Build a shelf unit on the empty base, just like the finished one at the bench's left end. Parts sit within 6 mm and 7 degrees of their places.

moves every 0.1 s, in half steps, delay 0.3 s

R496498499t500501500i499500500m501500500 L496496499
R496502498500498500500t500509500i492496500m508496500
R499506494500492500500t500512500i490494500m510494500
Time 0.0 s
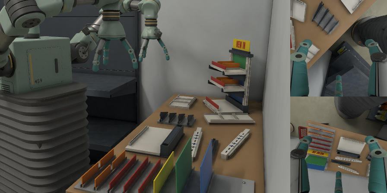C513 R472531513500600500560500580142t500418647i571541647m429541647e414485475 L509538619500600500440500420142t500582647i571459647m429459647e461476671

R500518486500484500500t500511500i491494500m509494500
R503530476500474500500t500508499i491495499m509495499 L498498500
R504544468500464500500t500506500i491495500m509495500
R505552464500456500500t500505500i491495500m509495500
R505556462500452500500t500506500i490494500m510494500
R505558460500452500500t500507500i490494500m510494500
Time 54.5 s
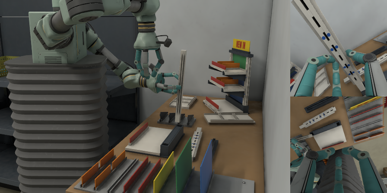C513 R504540517504600501406504466022t500480646i516509647m484509647e458481461 L538561559589501454454501411023t500529647i506486640m494487640e478570655

L498522502
L498522502
L498524502
L498530502
L498534502
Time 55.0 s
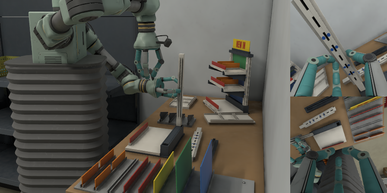C513 R504540517504600501406504466022t500480646i516509647m484509647e458481461 L538565559589498454454501411023t500529647i506486640m494487640e476572655

L498532502e494508497
L498530502e494506497
L498522502e496504498
L498518502e496504498
hold
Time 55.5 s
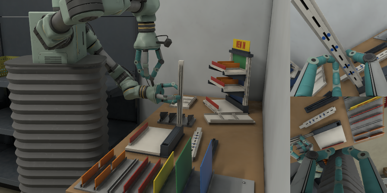C513 R504540517504600501406504466022t500480646i516509647m484509647e459481461 L538572559589498454454501411023t500529647i506486640m494487640e473575655

hold
hold
hold
hold
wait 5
R507508505500504500500t500492500i508505500m492505500 Lt500477490i492510494m507508494
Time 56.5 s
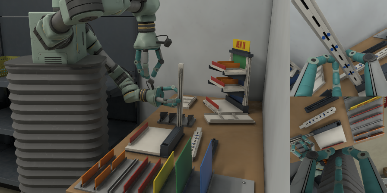C513 R504540517504600501406504466022t500480646i516509647m484509647e459481461 L538575558589498454454501411023t500529647i506486640m494487640e472575654

R519520506500508500500t500483500i515509500m485509500 Lt500491496i505502501m494500501
R541546511500516502500t500476500i521512500m479512500 L498500504t500509500i522492506m477491506
R558566518500524502500t500481500i518510500m482510500 Lt500516500i529489506m471488506
R574590523500530502500 Lt500517500i530489505m469487505
R583600527500534500500 Lt500510500i518497501m480496501
R585608527500534500500t500498500 L491496505t500503500i508502500m492501500
R585610529500534500500 L483496510i502504500m499503500
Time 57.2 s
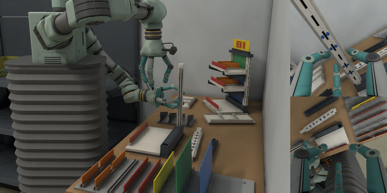C513 R511548519503600501403503476069t500457647i536521647m464521647e463483463 L538575559589499454454501411056t500539646i527478646m474478646e472576655

R583610531500534500500 L465498518t500499500i499502500
R583610533500536500500 L451498524
R583608533500536500500 L442498529
R583608533500534500500 L440496531m500501500
R581602532500532500500 L450498526
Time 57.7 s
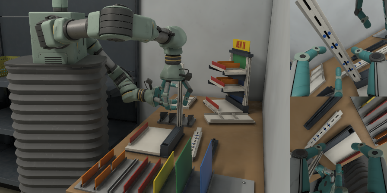C513 R529571524501600501400501500076t500454646i540523647m460523647e479495473 L535575560589499454454501411073t500545646i539478646m462477646e471576656

R575592530498530500500 L463498520
R559570526498524500500
R542548519498516498500
R521524511500510498500
R507510505500504498500
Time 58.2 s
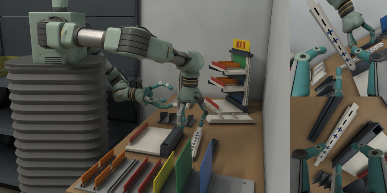C513 R545593531500600500403500524076t500454646i540523647m460523647e491510489 L525576565589499454454501411072t500544646i538478646m461478646e465580661

hold
hold
hold
hold
L498496502
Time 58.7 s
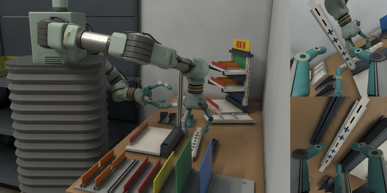C513 R550598532500600500404500529076t500454646i540523647m460523647e494515495 L525575565589498454454501411072t500544646i538478646m461478646e464580662

hold
hold
hold
hold
L498498502
hold
R498494502 L498500502
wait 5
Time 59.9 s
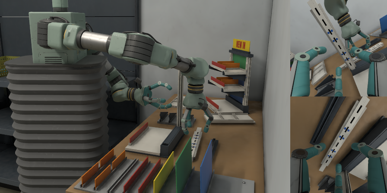C513 R550598532500600500404500529076t500454646i540523647m460523647e494515495 L525576565589499454454501411072t500544646i538478646m461478646e464580662

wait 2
R496508501
R496522501
R496542503
R498556504
R498560504
R498556502
R496540501
R498526502
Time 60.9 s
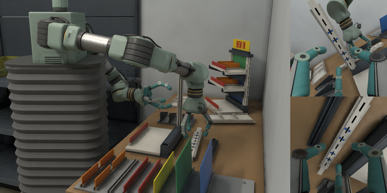C513 R549605533500600500404500529076t500454646i540523647m460523647e494521497 L525576565589499454454501411072t500544646i538478646m461478646e464580662

R496512501
hold
hold
hold
hold
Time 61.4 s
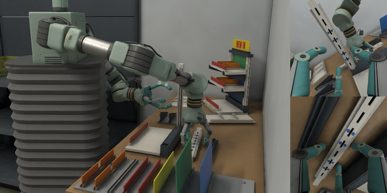C513 R549613533500600500404500529076t500454646i540523647m460523647e494525499 L525576565589498454454501411072t500544646i538478646m461478646e464580662

Rt500508500i493496500m507496500
Rt500512500i490494500m510494500
Rt500512500i490494500m510494500
Rt500512500i489494500m511494500
Rt500512500i489494500m511494500
Rt500503500i489494500m511494500
hold
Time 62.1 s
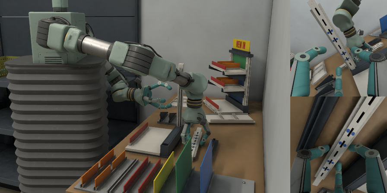C513 R549613533500600500404500529055t500465647i531518647m469518647e494525499 L525576565589498454454501411072t500544646i538478646m461478646e464580662

Rt500510496i490493495m510493495
Rt500521492i481488489m519488489
Rt500528488i475484483m525484483
Ri479485486m521484486
R498498502t500527489i484484489m516484489
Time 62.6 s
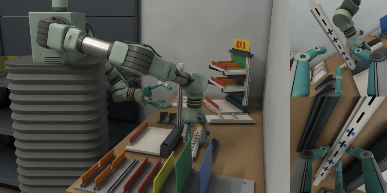C513 R549613533500600500404500529035t500469647i518514645m482514645e494525499 L525576565589498454454501411072t500544646i538478646m461478646e464580662

R498494502t500528488i491486493m509486493
R498486502
R498472502
R498454500
R498438500
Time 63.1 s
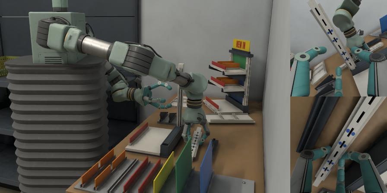C513 R549613533500600500404500529023t500471647i506514640m494513640e494525499 L525576565589498454454501411072t500544646i538478646m461478646e464580662

R498430498500498498500
R503432492503492492500
R506440483506484485500
R509452473509478475500
R510462467512472469500
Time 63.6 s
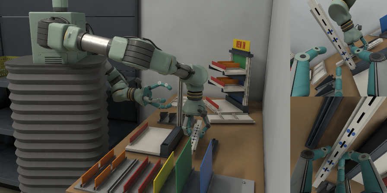C513 R550604532501600500404501528023t500471647i506514640m494513640e494520496 L525576565589498454454501411072t500544646i538478646m461478646e464580662

R513468463512470465500
R513472461513468463500
R515474460513470463500
R513478459511470463500
R513480459511470461500e449510445
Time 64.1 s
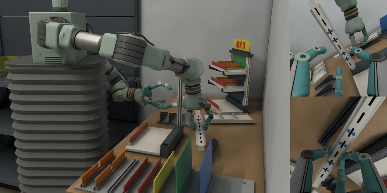C513 R553595527519598509402517512023t500471647i506514640m494513640e488515484 L525576565589499454454501411072t500544646i538478646m461478646e464580662

R513482461509470461500e446514449
R511480461509472459500e448516453
R511484461507472461500
R509484461505472458500
R507486461503472458500
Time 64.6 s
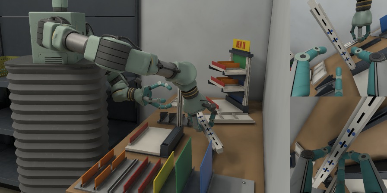C513 R557591518543587524411545492023t500471647i506514640m494513640e474518469 L525576565589498454454501411072t500544646i538478646m461478646e464580662

R503486460501474458500
R501484462502476456500
R497482463500478456500
R492480465496478455500
R488476466492480455500
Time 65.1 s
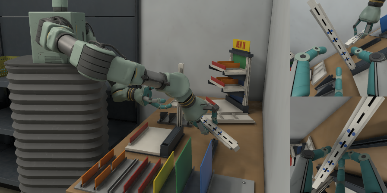C513 R559588509560571536431569478023t500471646i506514640m494513640e463522461 L525576565589499454454501411072t500544646i538478646m461478646e464580662

R484472470490482454500
R477466473488486454500
R471462476483488456500
R466458480479492459500
R465460489479494463500e470476480
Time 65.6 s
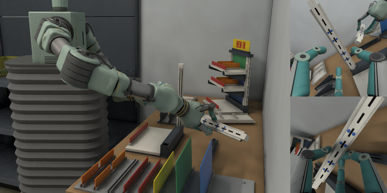C513 R558584502574551543460586467023t500472646i506515640m494513640e452527456 L525576565589499454454501411072t500544646i538478646m461478646e464580662

R466462496480496469500e482452482
R464462499479498471500e488448484
R458456499476502471500
R452452500470504468500
R447452503466508467500
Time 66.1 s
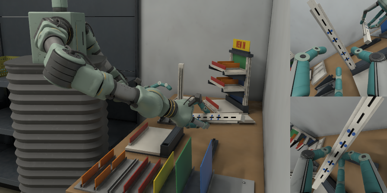C513 R553577499583538541483587454023t500472646i506515640m494513640e445524452 L525576565589499454454501411072t500544646i538478646m461478646e464580662

R445454505462510469500
R444458509461514473500
R446462511459516477500
R448466512458516479500
R450470514458518481500
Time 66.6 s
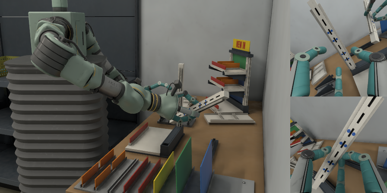C513 R542567498593525528500575434023t500472646i506515640m494513640e438515448 L525576565589498454454501411072t500544646i538478646m461478646e464580662

R452474516458518483500
R454480516458520485500
R455484518455520486500
R457486519455520486500
R459488521455522488500
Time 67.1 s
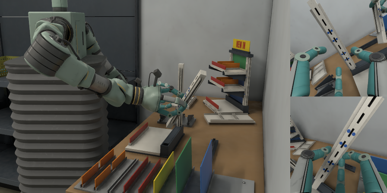C513 R532562500598518509498552415023t500472646i506515640m494513640e436515448 L525576565589499454454501411072t500544646i538478646m461478646e464580662

R461490519457522490500
R461494521457522492500
R463496520457522492500
R465496520458520495500e547548530
R470496516462518495500e541544527
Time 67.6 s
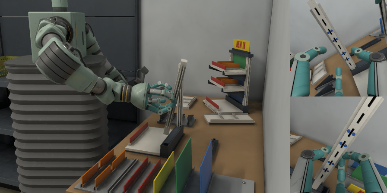C513 R524561503599511490488524404023t500472646i506515640m494513640e444521451 L525576565589499454454501411072t500544646i538478646m461478646e464580662

R476496513472514496500
R485496508482508498500
R491496505
R496494503496502499500
hold
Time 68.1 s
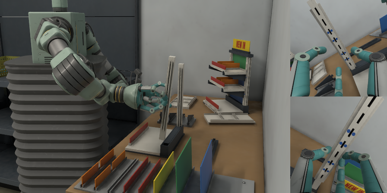C513 R519561506597505477477502403023t500472646i506515640m494513640e450529456 L525576565589499454454501411072t500544646i538478646m461478646e464580662

R498496502
hold
R498496502500500498500
hold
R498496502
hold
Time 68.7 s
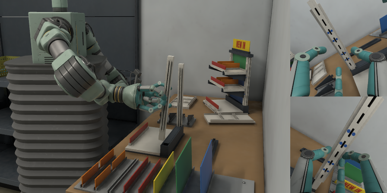C513 R518561506597504476476499403023t500472646i506515640m494513640e451531457 L525576565589499454454501411072t500544646i538478646m461478646e464580662

hold
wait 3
R498498502499502494500
R499500504497504490500
R499500504496506487500
R499500506496506487500
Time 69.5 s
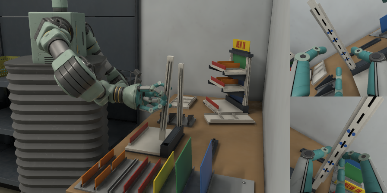C513 R518561506597503476476500403023t500472646i506515640m494513640e451531457 L525576565589499454454501411072t500544646i538478646m461478646e464580662

hold
hold
hold
hold
hold
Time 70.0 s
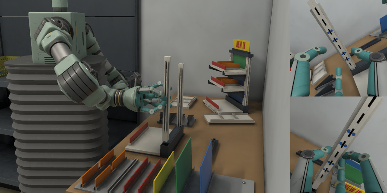C513 R518561506596495473472499404023t500472646i506515640m494513640e452535459 L525576565589499454454501411072t500544646i538478646m461478646e464580662

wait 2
R498506504
R496516501
R496522501
R498522502
R498522502
R498524502
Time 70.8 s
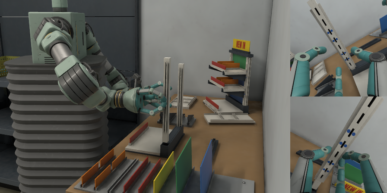C513 R518564506596495472472499404023t500472646i506515640m494513640e452537460 L525576565589499454454501411072t500544646i538478646m461478646e464580662

R498530502
R498532504
R498532504
R498530502
R498524502
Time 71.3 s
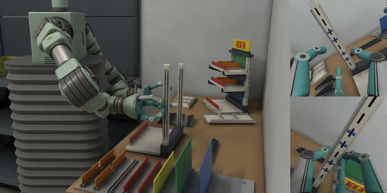C513 R518570506596495472472499404023t500472646i506515640m494513640e453540461 L525576565589499454454501411072t500544646i538478646m461478646e464580662

R498518502
hold
hold
hold
hold
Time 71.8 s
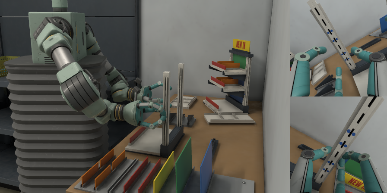C513 R518575506596495472472499404023t500472646i506515640m494513640e453543462 L525576565589499454454501411072t500544646i538478646m461478646e464580662

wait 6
R498500502t500522490i491489493m508491494 Lt500492500i493504500m507504500
Rt500508497i505498501m494500502 Lt500488500i490506500m510506500
Rt500491500i522508506m477509506 Lt500488500i490506500m510506500
Rt500484500i528511506m470513506 Lt500488500i490506500m510506500
Rt500483500i530511505m469513505 Lt500498499i496502499m504502499
Rt500490500i518502501m480504501 Lt500490497i487507496m513507496
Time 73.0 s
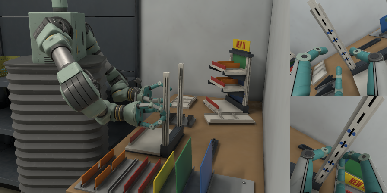C513 R518575506596495472472499404025t500471646i508516641m493514641e453543463 L525576565589498454454501411057t500536646i532482647m468482646e464580662

Rt500497500i508498500m492498500 Lt500497500i497502500m504502500
Rt500501500 Lt500492498i491505497m509505497
R498496502i499499500m501498500 Lt500502502i502499502m498499502
Lt500496499i494503498m505503498
R494496503m501500500 L498498502502500498500t500490497i487507495m513507495
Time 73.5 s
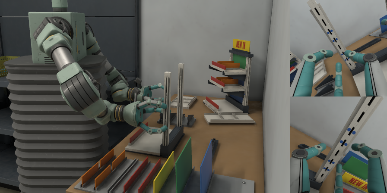C513 R518576506596495472472499404075t500455646i539523647m460524646e453543463 L525576565589499454454501411032t500525645i520488645m480488644e464580662

R487498504 L497498506504504497500t500502501i503498502m497498502
R473498509 L496500514507510491500i507496503
R456498513 L495500522512518485500
R443498519 L494504530517524480500
R437500520e481526506 L494504531521530474500
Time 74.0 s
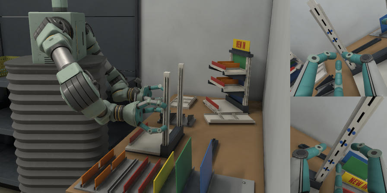C513 R518575506596495472472499404073t500456646i538522647m461522646e452543462 L525576565589498454454502411015t500518644i512493643m488493642e464580662

R441500519 L496506534522534473500
R454500514 L498506532522534473500
R470500510 L498506530522534473500
L500506528524534473500e523446555
R494498503 L501506526524536473500
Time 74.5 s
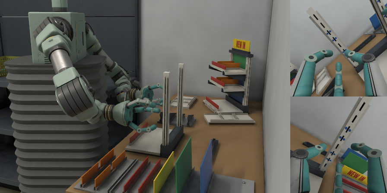C513 R506576509596495473472499404073t500456646i538522647m461522646e448548463 L524577571577492437440521423036t500526647i522487647m478487647e468572678

L505506525524536473500
L503506523524536473500
L505506521526534473500
L505506521525534475500
L508506519525534475500
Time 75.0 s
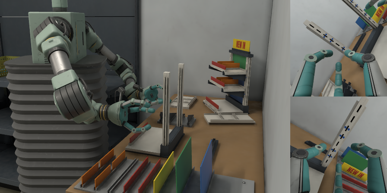C513 R504576510596495472472499404073t500456646i538522647m461522646e447549463 L524579575558490419430545445036t500526647i522487647m478487647e472561688

L508504519525536475500
L508502517523536475500
L508502515523536475500
L506502513524534473500
L506500513524534473500
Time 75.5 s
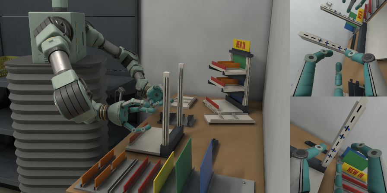C513 R504576510596495472472499404073t500456646i538522647m461522646e447549463 L525580579538497407430564469036t500526647i522487647m478487647e479549691

L507500511524534471500
L509500511522534473500
L509500511522534471500
L506500513522536471500
L507498511522536471500e527456463
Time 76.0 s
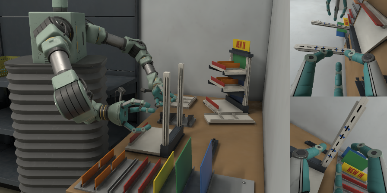C513 R504576510596495472472499404073t500456646i538522647m461522646e447549463 L526582582512509401441581501036t500526647i522487647m478487647e492530686

L507498511522534471500e520468470
L507498511520534470500e518478470
L505500511520534470500e518482468
L505500511520536470500e516478466
L505500511518536470500e514480466
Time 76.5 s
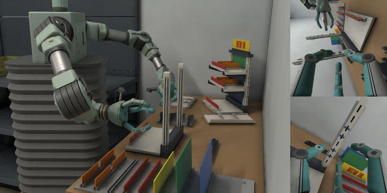C513 R504576510596495472472499404073t500456646i538522647m461522646e447549463 L527583584493523403460589524036t500526647i522487647m478487647e497522680

L505498511518536470500e514482466
L503498510518536470500
L503498508518536470500e512484465
L503498508516536470500e513486463
L501498510516536470500
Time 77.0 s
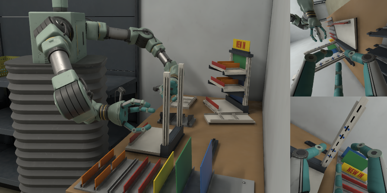C513 R504576510596495472472499404073t500456646i538522647m461522646e447550463 L528584586474540412491589544036t500526647i522487647m478487647e500517673

L501500510514536472500
L499498510516536472500e511482465
L499498510514538472500e511486463
L499498510514538472500e506484469
L497500510514538472500e509478463
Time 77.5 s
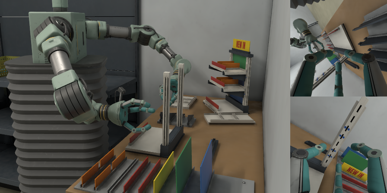C513 R504576510596495472472499404073t500456646i538522647m461522646e447549463 L529584588464555425519583552036t500526647i522487647m478487647e502513668

L496500512514538472500e509478465
L496500512514538472500e506482470
L495500511512540471500e503484476
L495498509512540471500e505482476
R498496502 L493500511512540471500e503476476
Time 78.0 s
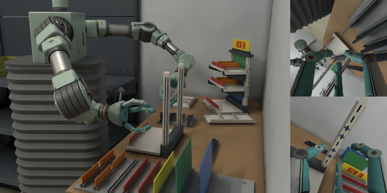C513 R504576510596495472472499404073t500456646i538522647m461522646e447550463 L529585590459570441549571550036t500526647i522487647m478487647e504508662

L493500511512540471500e503474476
L492502513510540471500e503470476
L491504511509540473500e500476482
L488502513509540473500e502482488
L488504513509540473500e499484494
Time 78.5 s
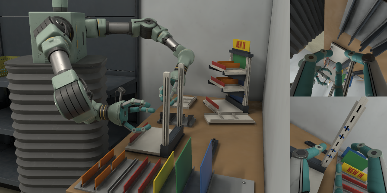C513 R504576510596495472472499404073t500456646i538522647m461522646e447549463 L528586593460582460575555538036t500526647i522487647m478487647e505503658

L486502512509540473500e499480494
L486504512509540473500e497472490
L486504512509540473500
L484506514509540473500e497474494
L484506514508540473500e498484502
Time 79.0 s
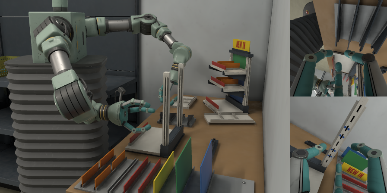C513 R504576510596495472472499404073t500456646i538522647m461522646e447549463 L527588596468592476592536517036t500526647i522487647m478487647e505498656

L482506514509540473500e498486502
L484506514509540473500e498486498
L482506514509540473500e499486496
L482506514511538475500e499490496
L485504510509532479500
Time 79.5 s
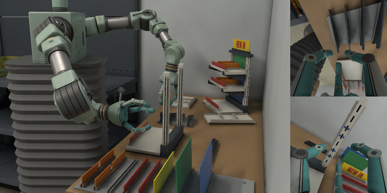C513 R504576510596495472472499404073t500456646i538522647m461522646e447549463 L525589599482598489598517491036t500526647i522487647m478487647e504493655

L489504509508524485500
L491502507e500500498
L493500505502506496500e502508498
hold
L498498502
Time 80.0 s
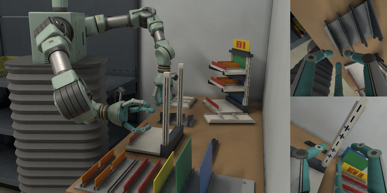C513 R504576510596495472472499404073t500456646i538522647m461522646e447549463 L522591601498600500594502466036t500526647i522487647m478487647e504490654

hold
hold
hold
hold
hold
hold
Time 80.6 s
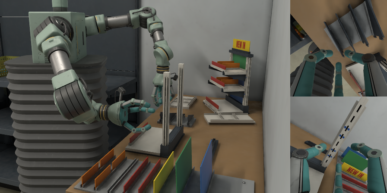C513 R504576510596495472472499404073t500456646i538522647m461522646e447549463 L522591601498600500593502465036t500526647i522487647m478487647e504490655

hold
R498498502504498499500t500508500i493495500m507496500 L498508502t500495500i496503500m505503500
R498498504510494499500t500512500i490494500m510494500 L496520501
R497500506520490501500t500512500i490494500m510494500 L496540503500502498500t500495500i496503500m505503500
R499502508528486502500t500512500i489494500m510494500 L496552503t500495500i495502500m505503500e506550497
R499504508538484503500t500502499i496498499m503498499 L498556504t500495500i496502500m505503500e505562505
R499504508542482503500t500510497i487492495m513493496 L498550502t500495500i495502500m505503500
R499504510546482504500t500503500i497498500m504498500 L498538502t500495500i495503500m505503500
R499502510546482506500t500508498i490494497m509495497 L498526502t500495500m505503500
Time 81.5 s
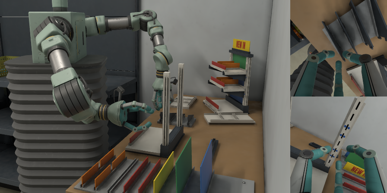C513 R504577511598499479479513403043t500471646i525515647m474515646e446546461 L522599601499600501593501464021t500518647i516490647m484491647e505497654

R499502510547482508500t500498502i503502502m498501502 Lt500495500i495503500m505503500
R499500510547484508500t500504499i495497498m506497498 Lt500495500i495503500m506503499
R498500512547484510500t500497502i505503502m497502502 Lt500495500i495503500m506503499
R500500512547486510500e494462483 L498498502t500500499i495503499m501501499
R500498512547488512500 Lt500501499i494504499
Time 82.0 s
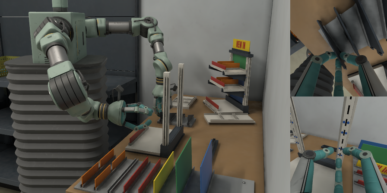C513 R504578513599508491489541409030t500476645i519511645m480512645e445541458 L522605601499600501593501464008t500512647i511494647m490494647e505503654

R500496512547488514500i502501501 Lt500490495i489507493m511508493
R500494512547490514500 Lt500480490i480512484m522513484
R500492512547490514500 L498496502t500474485i474516476m529517476
R500492514548492516500 L498488502
R502490514548492516500 L498478502
